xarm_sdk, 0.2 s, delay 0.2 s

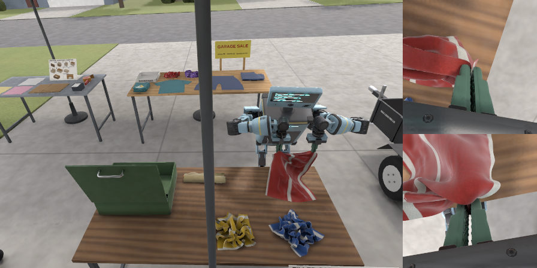R 437 -112 249, 0 0 -100, 2 -100 0, 6. L 436 113 249, 0 1 -100, 1 100 1, 2. Base. Camera 1730 -520 1265, -83 -6 -56, -4 100 -5
right.set_servo_cartesian([436.5, -112.4, 248.6, 179.8, 0.0, 0.9])
right.set_gripper_position(46)
left.set_servo_cartesian([435.5, 113.2, 249.5, 179.7, 0.0, 179.2])
left.set_gripper_position(19)
base.move(0.0, 0.0, 0.0)

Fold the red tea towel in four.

right.set_servo_cartesian([435.8, -112.1, 290.8, 179.5, -0.3, 0.8])
right.set_gripper_position(30)
left.set_servo_cartesian([434.7, 113.0, 291.6, 179.9, 0.4, 179.2])
left.set_gripper_position(0)
